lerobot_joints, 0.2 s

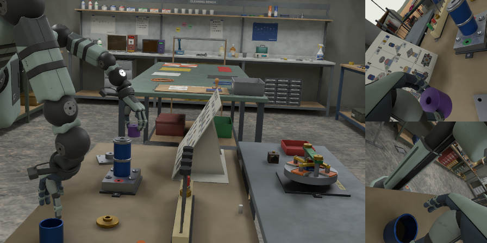R joints 149 39 -35 118 -5 -50 -159, 254 -373 87, -1 1 -100, -41 91 1, 73, tips 13 -4 104, 20 82 105, 5 82 105, -8 34 55. L joints 127 55 38 107 27 -11 -83, 508 240 133, -1 0 -100, -70 72 1, 40, tips 13 -13 105, 20 -66 106, 5 -65 105, -9 -36 47. Torso joints 710. Base. Camera 334 -1346 502, 22 95 -21, 98 -21 4
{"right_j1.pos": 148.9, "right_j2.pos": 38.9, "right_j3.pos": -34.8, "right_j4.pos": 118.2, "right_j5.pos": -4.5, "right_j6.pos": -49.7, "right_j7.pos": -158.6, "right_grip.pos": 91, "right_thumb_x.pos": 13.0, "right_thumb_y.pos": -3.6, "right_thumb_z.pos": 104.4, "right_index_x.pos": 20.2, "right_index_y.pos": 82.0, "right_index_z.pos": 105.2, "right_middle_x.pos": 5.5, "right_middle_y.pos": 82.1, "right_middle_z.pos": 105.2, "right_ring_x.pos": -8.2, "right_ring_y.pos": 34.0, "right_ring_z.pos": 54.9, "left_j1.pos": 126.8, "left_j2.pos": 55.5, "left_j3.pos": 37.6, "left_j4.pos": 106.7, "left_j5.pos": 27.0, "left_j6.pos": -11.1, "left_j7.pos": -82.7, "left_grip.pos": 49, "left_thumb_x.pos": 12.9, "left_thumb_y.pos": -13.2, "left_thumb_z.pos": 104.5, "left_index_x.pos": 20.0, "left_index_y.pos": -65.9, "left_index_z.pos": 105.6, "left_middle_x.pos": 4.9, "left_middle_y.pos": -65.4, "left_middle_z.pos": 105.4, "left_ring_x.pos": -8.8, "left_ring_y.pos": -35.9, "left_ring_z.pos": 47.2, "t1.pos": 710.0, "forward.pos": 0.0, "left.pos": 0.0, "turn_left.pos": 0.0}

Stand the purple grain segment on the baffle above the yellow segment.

{"right_j1.pos": 144.4, "right_j2.pos": 37.7, "right_j3.pos": -33.4, "right_j4.pos": 116.7, "right_j5.pos": -4.5, "right_j6.pos": -49.6, "right_j7.pos": -163.6, "right_grip.pos": 91, "right_thumb_x.pos": 13.1, "right_thumb_y.pos": -4.3, "right_thumb_z.pos": 104.3, "right_index_x.pos": 20.2, "right_index_y.pos": 82.2, "right_index_z.pos": 105.1, "right_middle_x.pos": 5.4, "right_middle_y.pos": 82.0, "right_middle_z.pos": 105.2, "right_ring_x.pos": -8.2, "right_ring_y.pos": 34.1, "right_ring_z.pos": 54.8, "left_j1.pos": 128.0, "left_j2.pos": 51.5, "left_j3.pos": 42.3, "left_j4.pos": 112.8, "left_j5.pos": 29.9, "left_j6.pos": -6.6, "left_j7.pos": -74.1, "left_grip.pos": 31, "left_thumb_x.pos": 13.7, "left_thumb_y.pos": -29.6, "left_thumb_z.pos": 101.5, "left_index_x.pos": 19.0, "left_index_y.pos": -57.3, "left_index_z.pos": 104.6, "left_middle_x.pos": 4.9, "left_middle_y.pos": -56.8, "left_middle_z.pos": 103.5, "left_ring_x.pos": -8.8, "left_ring_y.pos": -35.6, "left_ring_z.pos": 47.9, "t1.pos": 709.8, "forward.pos": 0.1, "left.pos": 0.0, "turn_left.pos": 0.0}
